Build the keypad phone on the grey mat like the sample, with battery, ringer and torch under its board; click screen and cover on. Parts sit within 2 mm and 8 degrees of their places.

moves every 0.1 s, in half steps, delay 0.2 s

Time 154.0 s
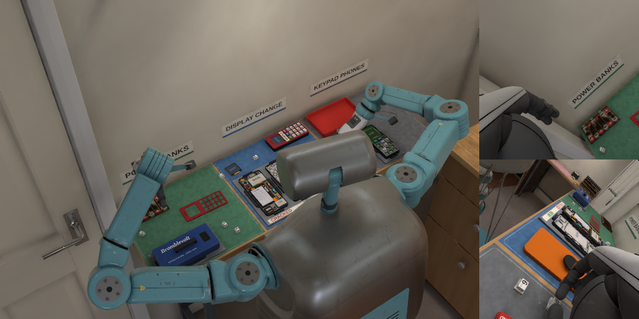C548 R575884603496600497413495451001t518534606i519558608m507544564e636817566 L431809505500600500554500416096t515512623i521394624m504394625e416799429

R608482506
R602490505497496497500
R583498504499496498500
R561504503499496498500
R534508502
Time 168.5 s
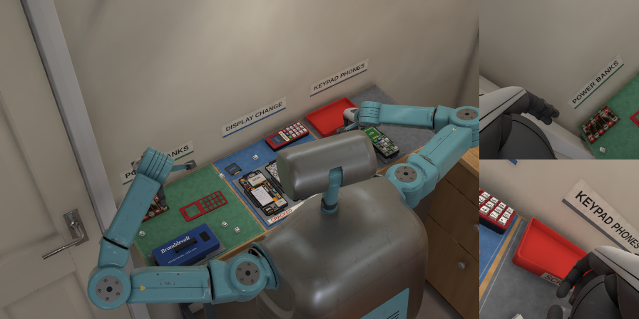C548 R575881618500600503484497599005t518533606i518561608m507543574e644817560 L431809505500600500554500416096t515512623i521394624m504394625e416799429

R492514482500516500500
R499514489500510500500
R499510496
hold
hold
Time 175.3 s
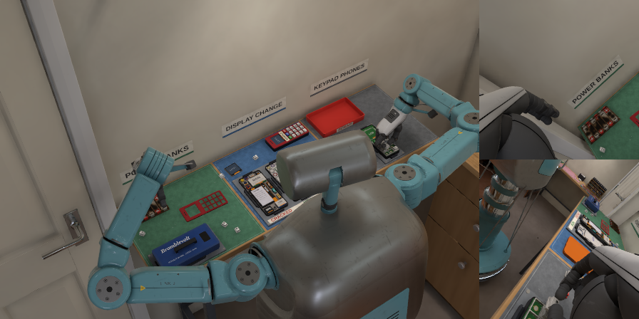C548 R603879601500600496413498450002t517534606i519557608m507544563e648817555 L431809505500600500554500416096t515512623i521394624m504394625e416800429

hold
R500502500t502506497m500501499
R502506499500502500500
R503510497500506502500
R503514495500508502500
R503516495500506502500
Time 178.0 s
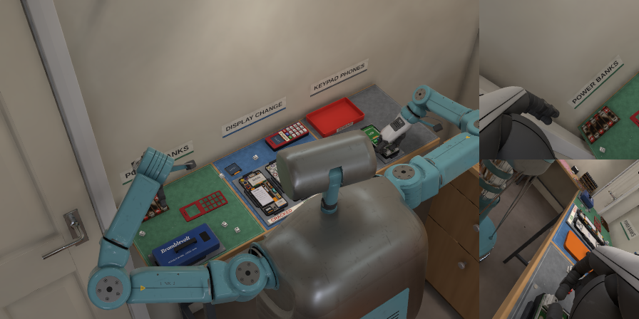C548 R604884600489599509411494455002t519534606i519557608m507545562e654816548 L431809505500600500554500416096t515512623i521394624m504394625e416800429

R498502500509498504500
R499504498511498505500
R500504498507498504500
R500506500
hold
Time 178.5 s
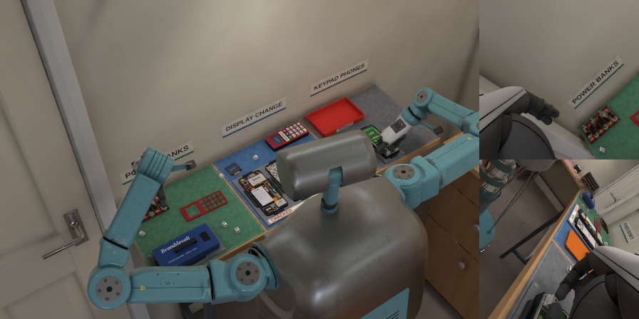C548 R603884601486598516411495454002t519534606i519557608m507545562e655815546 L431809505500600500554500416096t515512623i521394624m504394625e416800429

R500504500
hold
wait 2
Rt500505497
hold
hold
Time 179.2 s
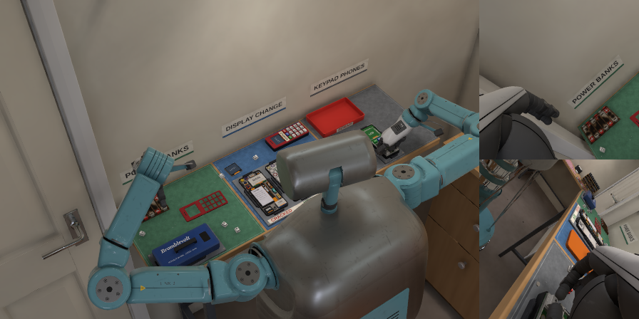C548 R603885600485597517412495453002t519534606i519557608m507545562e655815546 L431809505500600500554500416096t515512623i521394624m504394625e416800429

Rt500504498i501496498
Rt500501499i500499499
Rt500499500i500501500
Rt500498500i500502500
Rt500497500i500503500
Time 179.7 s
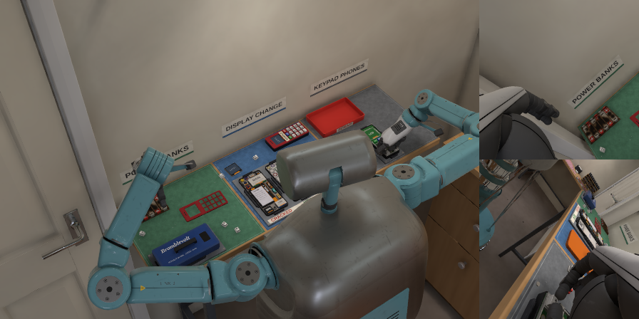C548 R603885600485598517412495453002t519534606i519557608m507545562e655815546 L431809505500600500554500416096t515512623i521394624m504394625e416800429

Rt500499501i500503500m500499504
Ri499502500m500498507
R500494500t499501501m500498508
R498486500m500499507
R487476501500504500500t499500500m500500505
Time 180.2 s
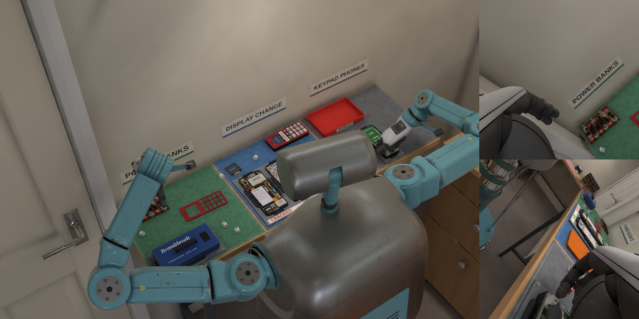C548 R603885600485598517412495453005t519532607i519561608m507544566e655815546 L431809505500600500554500416096t515512623i521394624m504394625e416800429

R475472502498510500500m500500502
R451472504498516500500m500501502
R431478505497524497500
R410486506495532497500
R398494505494536499500
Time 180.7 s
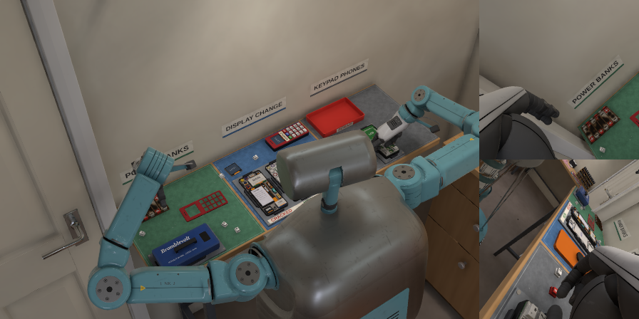C548 R598879601487598517409495459004t518533607i518561608m507543573e656815545 L432809505500600500554500416096t515512623i521394624m504394625e416800429

R391498506494538500500
R391498506494538500500
R391498506492540500500
R391500506492540500500
R391500506494540500500e445506556
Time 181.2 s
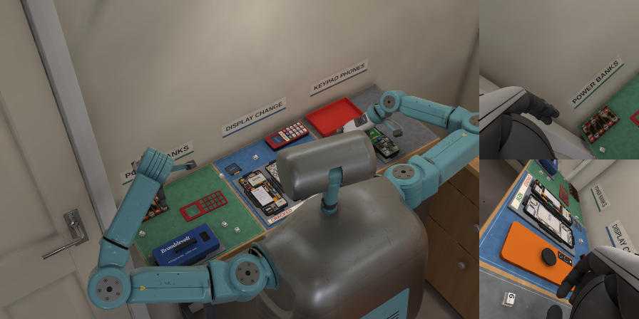C548 R572877602494599515401496490005t518533607i518561608m507544574e650816553 L431809505500600500554500416096t515512623i521394624m504394625e416799429

R393500506494540500500e436502558
R393500508493540502500
R393504508493538502500
R393504506495540503500
R393506506495540503500
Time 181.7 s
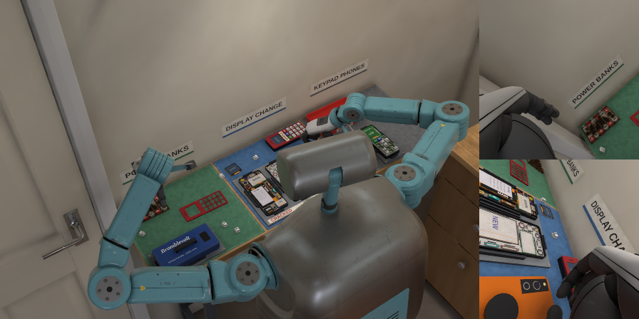C548 R543877603499600509403497526005t518533607i518561608m507544574e634818568 L431809505500600500554500416096t515512623i521394624m504394625e416800429

R393510506495540503500
R395512509495540503500e393514533
R399514508495538505500
R408516506497534505500
R429520505497528503500
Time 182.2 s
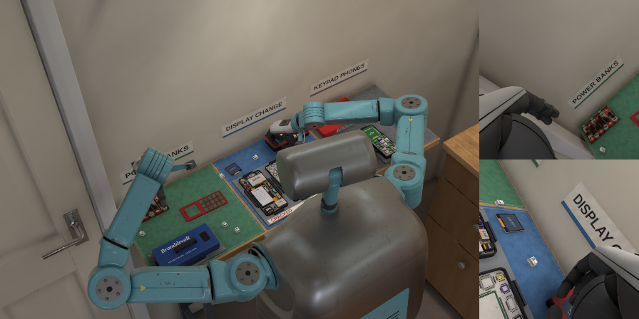C548 R515879604499600504418497558005t518533607i518561608m507544574e607822579 L431809505500600500554500416096t515512623i521394624m504394625e416800429

R450520504498520501500
R472516503500512502500
R489512501
R498508500500502500500
hold
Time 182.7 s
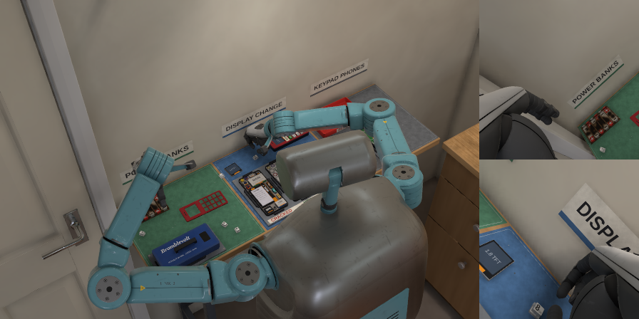C548 R498884604497600501433497574005t518533607i518561608m507544574e588827580 L431809505500600500554500416096t515512623i521394624m504394625e416800429

hold
hold
R500504498502500500500
R500508494
R500514492504500501500
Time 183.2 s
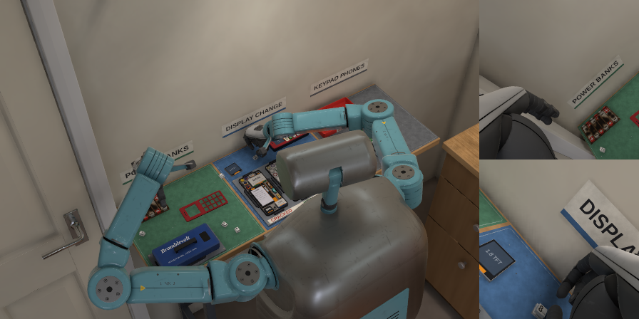C548 R497885604497600502434497575005t518533607i518561608m507544574e588827580 L431809505500600500554500416096t515512623i521394624m504394625e416800429

R500518490
R501518494
R500514498
R500508500
hold
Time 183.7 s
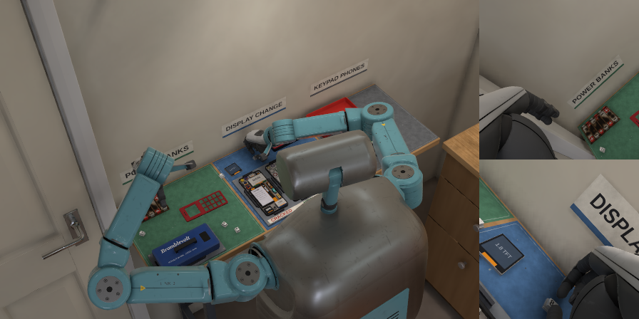C548 R497889602497600504434495575005t518533607i518561608m507544574e588829580 L431809505500600500554500416096t515512623i521394624m504394625e416800429

hold
Rt500505500i501494500
hold
hold
Ri501494499
Rt500499498i500497498
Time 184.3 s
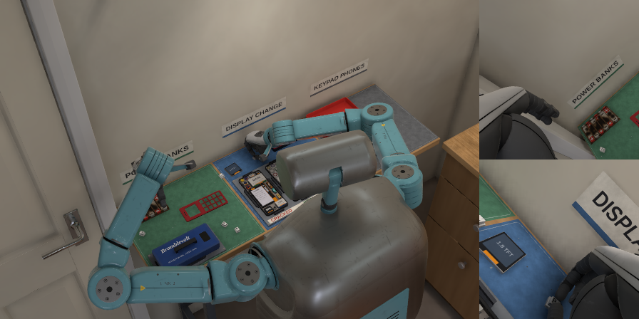C548 R497889602497600504434495575000t517536607i519557609m507544574e588830580 L431809505500600500554500416096t515512623i521394624m504394625e416800429

Rt501501497i501496497m500500498
Rt501504496i501496496m500500497
hold
Rt500506498i500495498m500500497
Rm500500497
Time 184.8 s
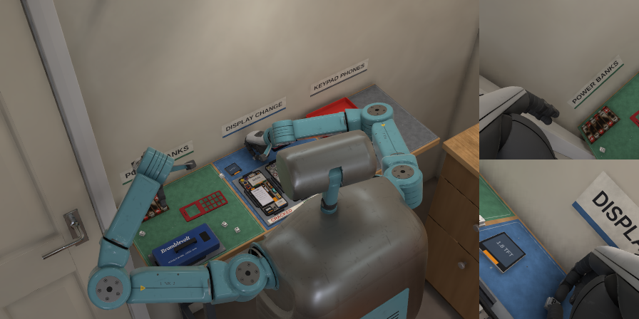C548 R497889602497600504434495575000t518535606i519555608m507544572e588830580 L431809505500600500554500416096t515512623i521394624m504394625e416800429

Rm500500497
Rm500500497
hold
R500498500i501495497m500500497
R500494500
R508486502m500500497
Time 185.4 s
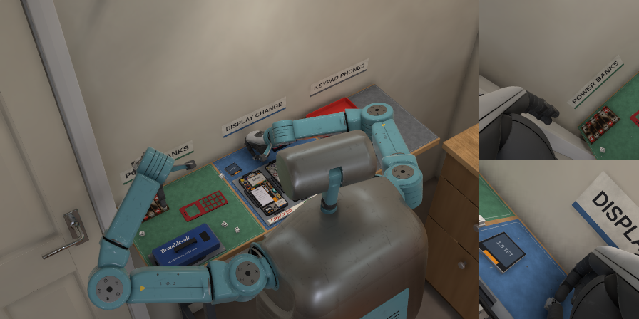C548 R497889602497600504434495575000t517535607i519555608m507544567e588830580 L431809505500600500554500416096t515512623i521394624m504394625e416800429

R522476503500502500500e522480503
R544470507
R565470510500504502500m500501498
R585472515498506501500
R599478516498506500500
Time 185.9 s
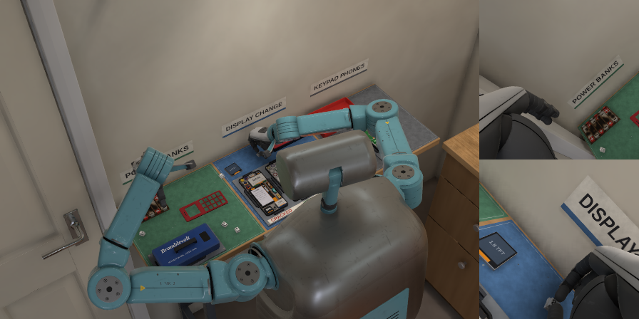C548 R502885603497600504434495575000t517535607i519555608m507544564e593827580 L431809505500600500554500416096t515512623i521394624m504394625e416800429

R607482516498506500500e596478479
R609486517498506500500
R609488517498506500500
R609490517498506500500
R609490517498506500500
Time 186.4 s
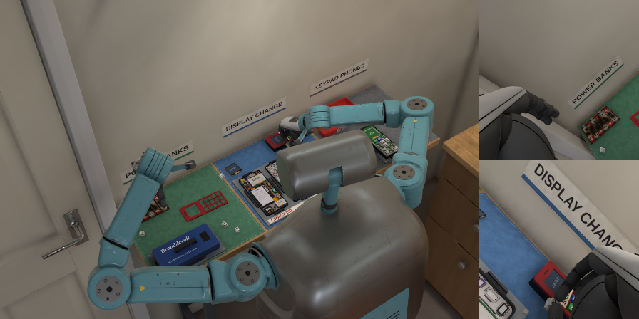C548 R528879608496600503439495579000t517535607i519555608m507545562e617822576 L431809505500600500554500416096t515512623i521394624m504394625e416799429

R609490517498506500500
R610494515498508500500
R610496513498508500500
R610496507498506500500
R609496500498506500500
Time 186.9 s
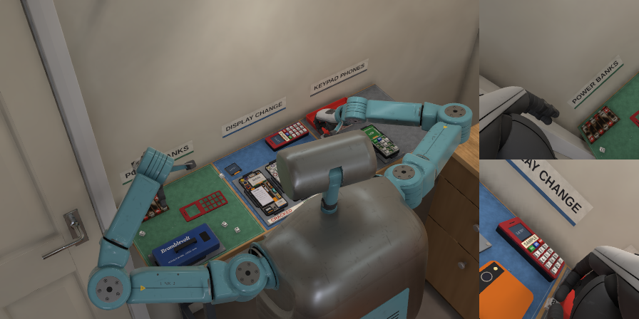C548 R557877613496600502444496582000t517535607i519555608m507545562e639819564 L431809505500600500554500416096t515512623i521394624m504394625e416800429

R609500494498506500500
R610502488498506500500
R606504481498506500500e545488427
R597506473498506500500e540492423
R579510472
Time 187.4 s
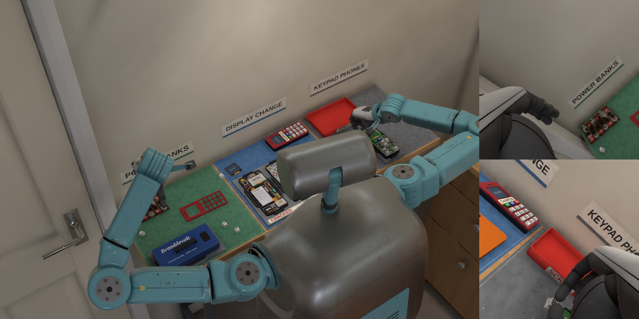C548 R586876613496600501448497586000t517535607i519555608m507545562e655814546 L431809505500600500554500416096t515512623i521394624m504394625e416800429

R560514476500504500500
R537514483
R519512490
R507508496498500500500
hold
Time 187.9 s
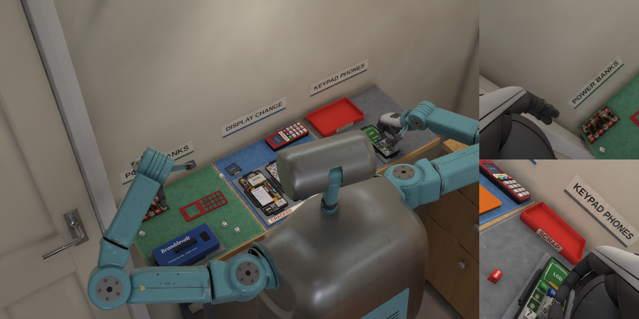C548 R605879607496600501452497588000t517535607i519555608m507545562e662812531 L431809505500600500554500416096t515512623i521394624m504394625e416800429

hold
hold
R500502500
R500506498
R503510497501500502500
R503512495503502503500
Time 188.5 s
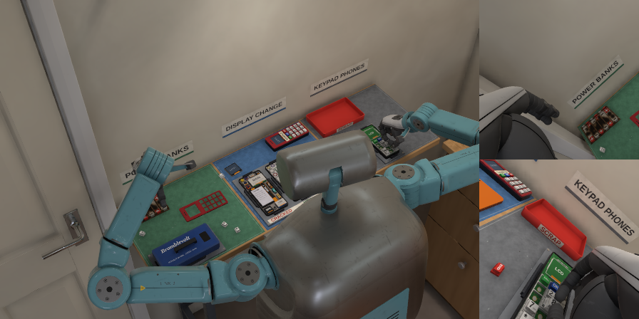C548 R606880607496600500452498588000t517535607i519555608m507545562e662812531 L431809505500600500554500416096t515512623i521394624m504394625e416800429

R505512495
R503512495
R503510497
R500508500
R500506500
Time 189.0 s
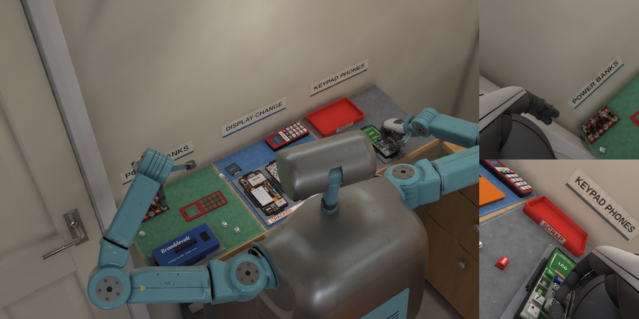C548 R607883606495600501453496588000t517535607i519555608m507545562e663812530 L431809505500600500554500416096t515512623i521394624m504394625e416800429

R500504500
hold
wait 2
Rt500503499i500497499
Rt501500500i500499500
Rt500499500i500501500
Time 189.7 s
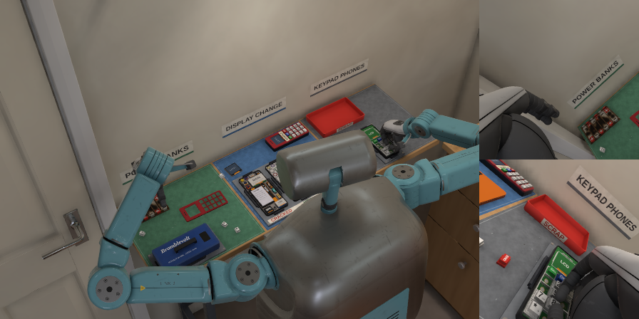C548 R607884606495600501453496588000t517535607i519555608m507545562e663812530 L431809505500600500554500416096t515512623i521394624m504394625e416800429

Rt500498500i500502500
Rt500497500i500503500
Ri499506500m500499504
Rt500499500m500498507
Rm500498508
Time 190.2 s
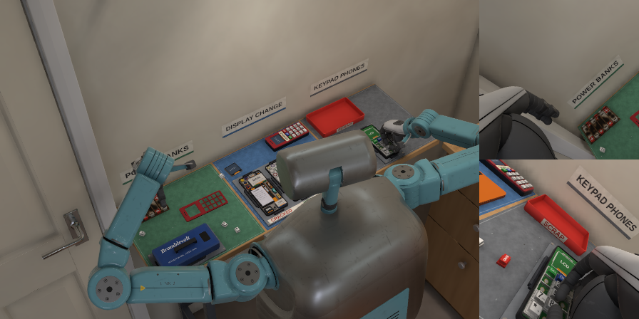C548 R607884606495600501453496588004t518533607i519557609m507545562e663812530 L431809505500600500554500416096t515512623i521394624m504394625e416800429

Rt500501500m499499507
R500496500m499501505
R493488502m500500502
R484484506500496500500i500499499m500501502
R467484510502490500500t500499500i500500499
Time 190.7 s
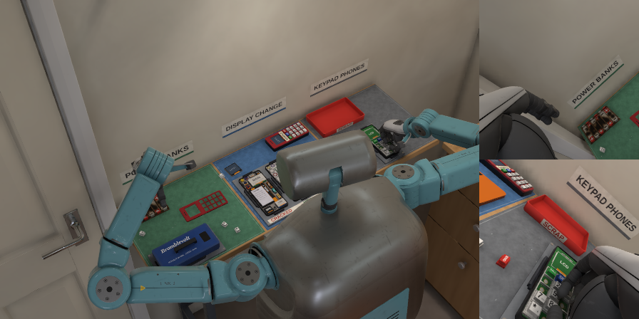C548 R607884606495600501453496588005t518533607i518562609m506543572e663812530 L431809505500600500554500416096t515512623i521394624m504394625e416800429

R450486512500486498500
R437494505501484496500m500500501
R432502493501482496500
R440510483500484498500
R458514479500488498500
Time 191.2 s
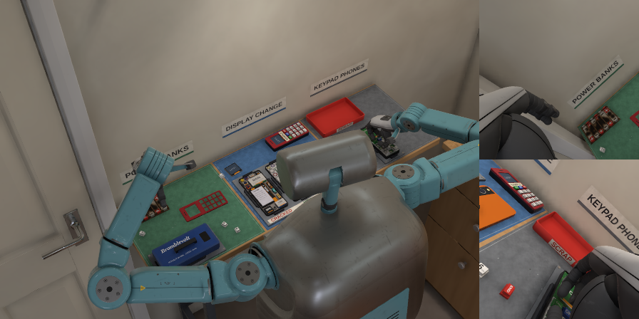C548 R595881607496600502443497582006t518532607i518562608m506543574e660813536 L431809505500600500554500416096t515512623i521394624m504394625e416800429

R476516482500492498500
R488514489
hold
R500504500
hold
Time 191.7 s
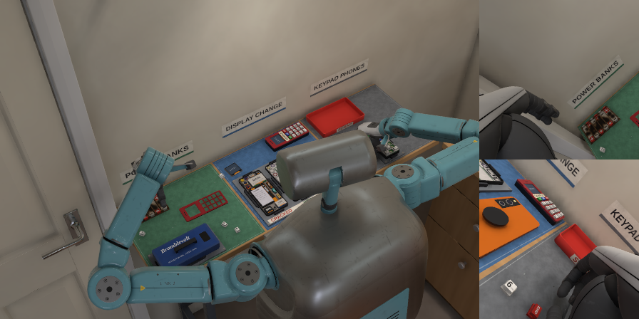C548 R587884603498600502437497577006t518532607i518562608m506543574e658814541 L431809505500600500554500416096t515512623i521394624m504394625e416800429

hold
R500500500
R500500498
R500504494502500500500
R498510491
R497514487503500503500
R497516487
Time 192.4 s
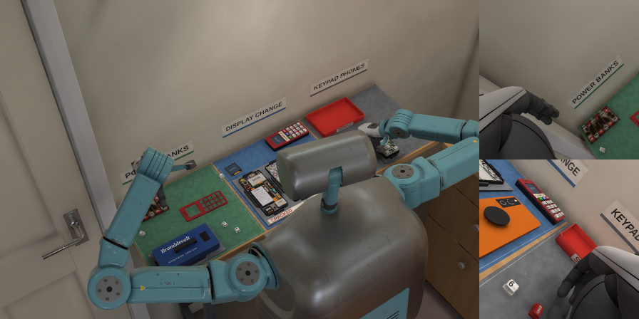C548 R587885602498600502437497577006t518532607i518562608m506543574e658814541 L431809505500600500554500416096t515512623i521394624m504394625e416800429

R500518492502500500500
R499516498
R499512498
R500506500
hold
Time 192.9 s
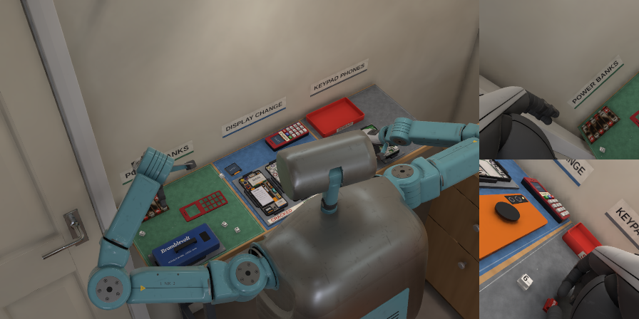C548 R587889600496600504437495577006t518532607i518562608m506543574e658814541 L431809505500600500554500416096t515512623i521394624m504394625e416800429

hold
hold
Rt500505499i501495500
hold
Rt500505500
Rt500501500i500497500
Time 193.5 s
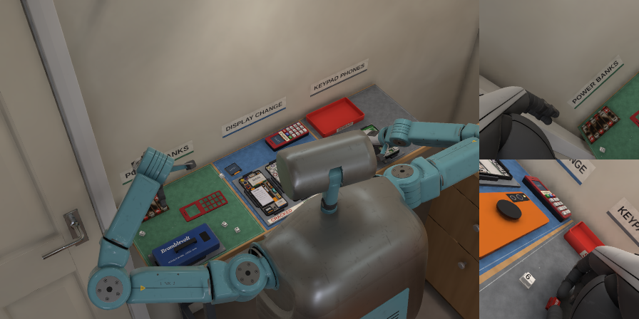C548 R587890600497600504437495577003t518534606i518560608m506543574e658814541 L431809505500600500554500416096t515512623i521394624m504394625e416800429

Rt500499499i500498498
Rt500502497i500496497m500500497
Rt501503497i501496497
Rt501505498i501496499m500500497
Rm500500497
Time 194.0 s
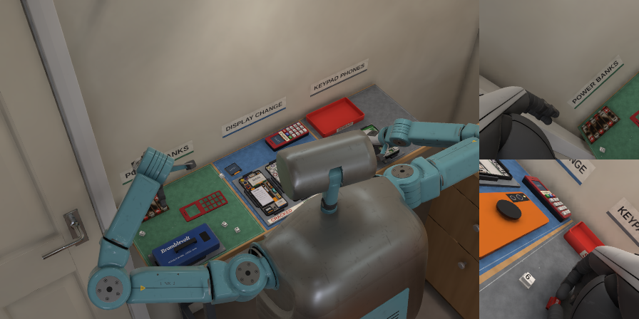C548 R587889600497600504437495577002t517534606i518558607m506543573e658814541 L431809505500600500554500416096t515512623i521394624m504394625e416800429

Rm500500497
Rt500505498i500495498m500500497
Rm500500497
hold
R500498500m500500497
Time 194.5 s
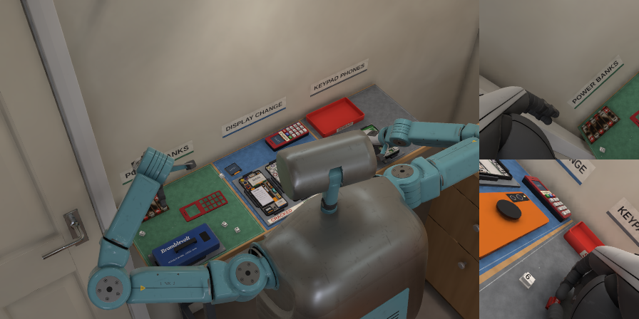C548 R587889600497600504437495577001t518534606i518558608m506543568e658814541 L431809505500600500554500416096t515512623i521394624m504394625e416800429

R500494500
R501488502500496500500
R505482505500492500500m500501498
R508478510500486500500
R508474516500478502500
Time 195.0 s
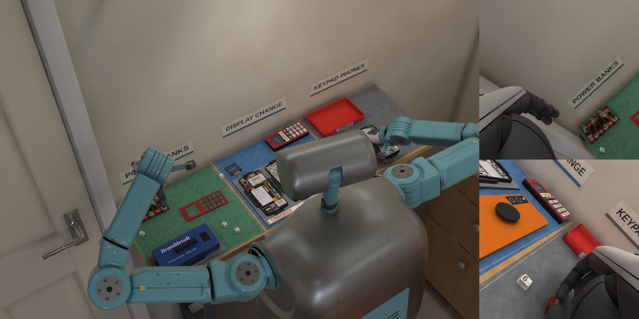C548 R587888600496600504435495576001t518534606i518558608m506543565e658814540 L431809505500600500554500416096t515512623i521394624m504394625e416800429

R512474519498470501500
R513478522498464500500
R514482520500462500500
R514482518500462502500
R515484516500462502500
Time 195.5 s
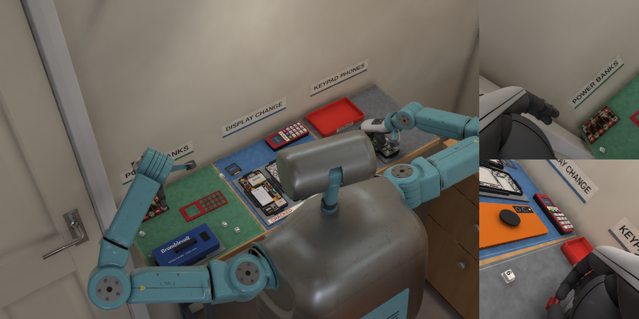C548 R590882605496600502419495558002t518534606i518558608m506544563e658813541 L431809505500600500554500416096t515512623i521394624m504394625e416800429

R513488514498462501500
R513492516498462500500
R515496516500462500500
R515498516500462500500
R515498514498462500500
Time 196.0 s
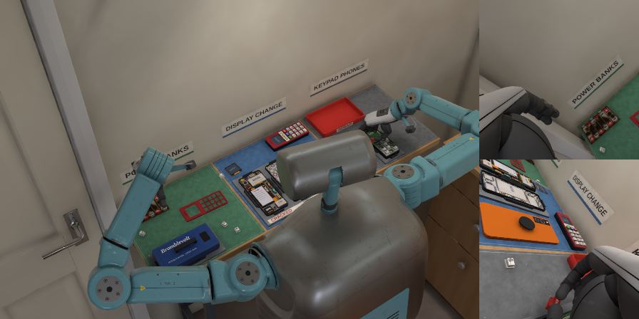C548 R593878609494600499404495528002t518534606i518558608m506544563e655815546 L431809505500600500554500416096t515512623i521394624m504394625e416800429

R515498516498462500500
R515498516500462500500
R515500516500462500500
R515500514498462500500
R515500514498462500500e461502540
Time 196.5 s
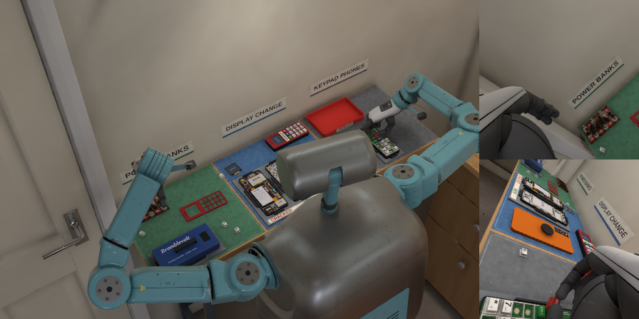C548 R597878613495600496400494493002t518534606i518558608m506544563e649817555 L431809505500600500554500416096t515512623i521394624m504394625e416800429

R515498516498464500500
R515498516500464498500
R513504514500466498500
R510508511500470500500
R508510508498478500500
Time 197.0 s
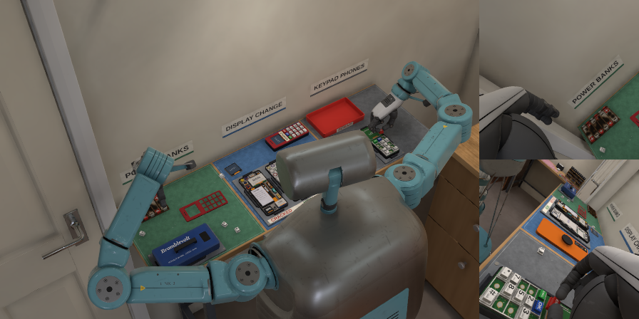C548 R601877617496600494408494460002t518534606i518558608m506544563e638818565 L431809505500600500554500416096t515512623i521394624m504394625e416800429

R505512505499486498500
R503510503500494498500
R502508500
hold
R498500500500500500500
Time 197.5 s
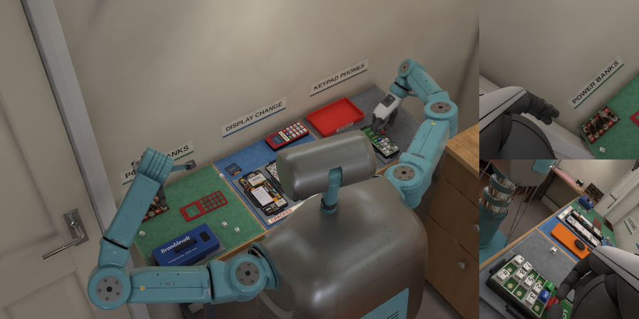C548 R603880619498600493415494447002t518534606i518558608m506544563e630820571 L431809505500600500554500416096t515512623i521394624m504394625e416800429

R498500500
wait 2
R502502499
R503506495
R504510493502498500500
R504512493
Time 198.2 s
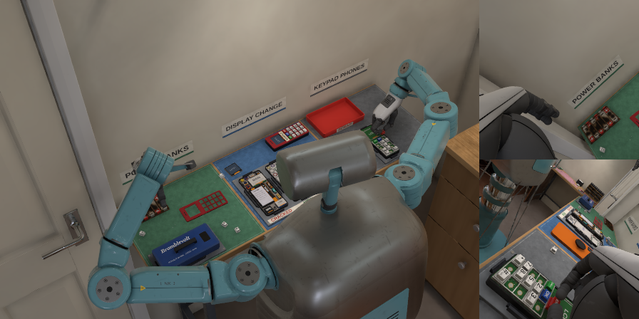C548 R603880619498600493415494447002t518534606i518558608m506544563e630820571 L431809505500600500554500416096t515512623i521394624m504394625e416800429

R504512493502500500500
R501510494
R500508498502500500500
R500508500
hold
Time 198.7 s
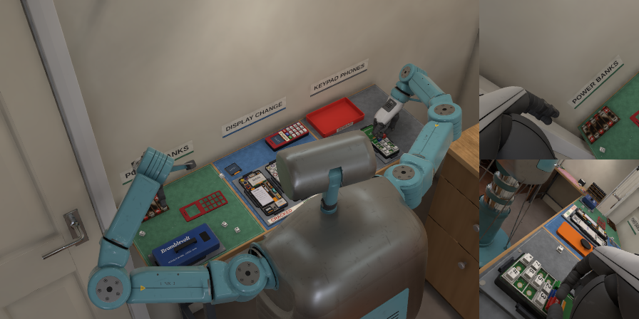C548 R604883617497600494416495447002t518534606i518558608m506544563e632821569 L431809505500600500554500416096t515512623i521394624m504394625e416800429

R500502500i501494497m500501499
hold
hold
Rt500503499i501497499
Rt500501500i500501500m500499501
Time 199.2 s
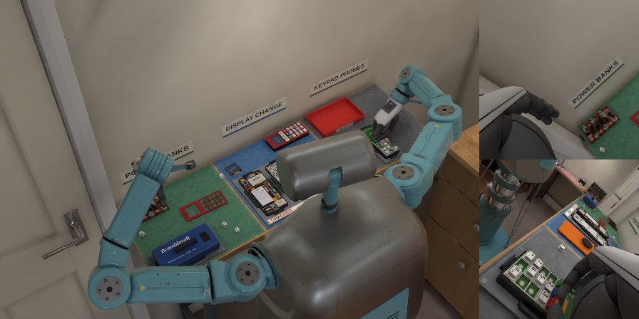C548 R604884617497600495416495447002t518534607i518558608m506545563e632821569 L431809505500600500554500416096t515512623i521394624m504394625e416800429

Rt500499500
Rt500498500i499502500
Rt500497500i499503500
Rt500499500m500499505
Rm500500506
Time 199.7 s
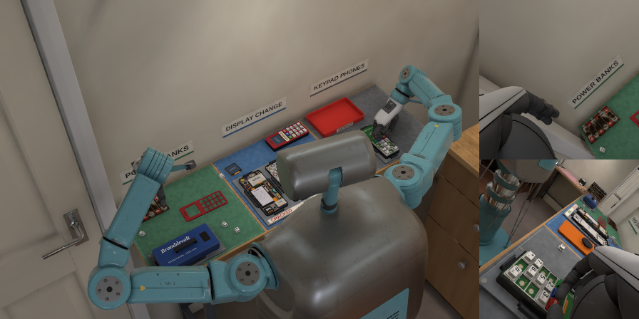C548 R604884617497600495416495447003t518534607i518558608m506544563e632821569 L431809505500600500554500416096t515512623i521394624m504394625e416800429

Rm500500506
Rm500500506
Rm500500502
Rm500500502
R500498500m500500502
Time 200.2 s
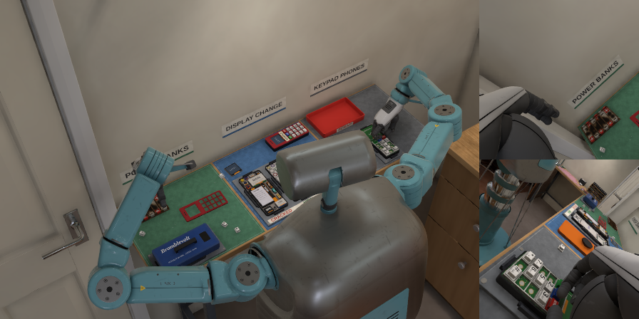C548 R604884617497600495416495447005t518533607i518561608m507544570e632821569 L431809505500600500554500416096t515512623i521394624m504394625e416800429

R500494500
R495488497
R486484488m500500501
R470482478500498502500i500501500
R454484468
